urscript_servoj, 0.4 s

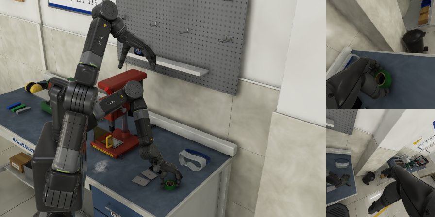R joints 168 -12 -99 26 123 -115 43, 299 51 706, 0 0 -100, 100 0 0, 96, tips 15 -12 123, 21 106 124, 4 106 125, -13 107 122, -28 104 102. L joints -66 146 31 117 33 -48 119, 463 204 19, 0 0 -100, -100 -7 0, 55, tips 15 -13 124, 21 -82 125, 4 -83 125, -12 -77 122, -27 -80 109. Torso joints 281. Camera 242 -1190 1152, 11 89 -45, 99 -12 2
servoj([2.9267, -0.2077, -1.7311, 0.4612, 2.1450, -2.0109, 0.7463]) # right
rq_move(0) # right
set_thumb([0.015, -0.012, 0.123]) # right
set_index([0.021, 0.106, 0.124]) # right
set_middle([0.004, 0.106, 0.125]) # right
set_ring([-0.013, 0.107, 0.122]) # right
set_little([-0.028, 0.104, 0.102]) # right
servoj([-1.1540, 2.5529, 0.5489, 2.0426, 0.5792, -0.8403, 2.0735]) # left
rq_move(109) # left
set_thumb([0.015, -0.013, 0.124]) # left
set_index([0.021, -0.082, 0.125]) # left
set_middle([0.004, -0.083, 0.125]) # left
set_ring([-0.012, -0.077, 0.122]) # left
set_little([-0.027, -0.080, 0.109]) # left
set_torso([0.281])

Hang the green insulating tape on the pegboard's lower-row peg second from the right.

servoj([2.9273, -0.2107, -1.7319, 0.4531, 2.1440, -2.0139, 0.7418]) # right
servoj([-0.9670, 2.4259, 0.5423, 2.1412, 0.6981, -0.8811, 1.9263]) # left
rq_move(149) # left
set_thumb([0.016, -0.029, 0.122]) # left
set_index([0.021, -0.071, 0.124]) # left
set_middle([0.004, -0.074, 0.124]) # left
set_ring([-0.012, -0.074, 0.122]) # left
set_little([-0.027, -0.077, 0.109]) # left
